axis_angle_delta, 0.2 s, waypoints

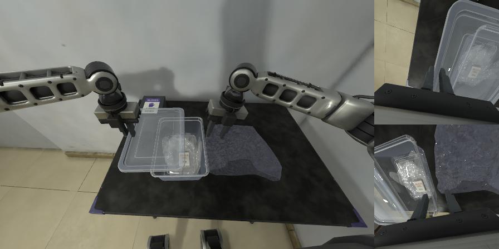R 407 -134 144, -9 21 -97, -7 -98 -21, 40. L 433 168 150, 0 0 -100, -6 -100 0, 14. Base. Head -5 48. Camera 119 -7 523, 67 -6 -74, -9 -100 0

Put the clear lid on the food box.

right position: 0.0 -0.5 0.6; rotation: -0.64 0.69 0.33 2.6
left position: -0.1 -1.0 0.1; rotation: -0.91 0.36 -0.22 0.3; gripper: 0.0
base: 0.0 0.0 0.0
